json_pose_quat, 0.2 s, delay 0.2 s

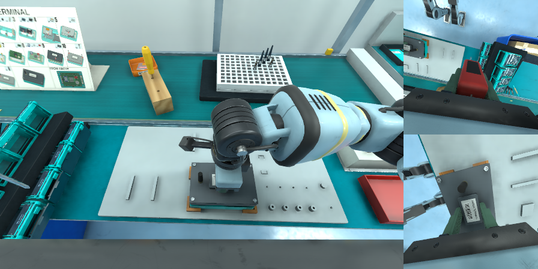R 367 -52 89, 0 0 -100, 100 -2 0, 41. L 310 322 360, -1 -1 -100, 0 100 -1, 42. Base. Head 0 54. Camera 199 0 517, 58 0 -81, 0 -100 0
{"right": {"position": [0.367, -0.052, 0.089], "rotation": [0.002, -0.715, -0.699, 0.001], "gripper": 0.041}, "left": {"position": [0.310, 0.322, 0.360], "rotation": [0.003, 0.001, -1.000, 0.004], "gripper": 0.042}, "base": [0.000, 0.000, 0.000], "head": [0.001, 0.948]}

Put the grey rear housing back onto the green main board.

{"right": {"position": [0.367, -0.052, 0.079], "gripper": 0.032}, "left": {"position": [0.309, 0.322, 0.361], "gripper": 0.032}}
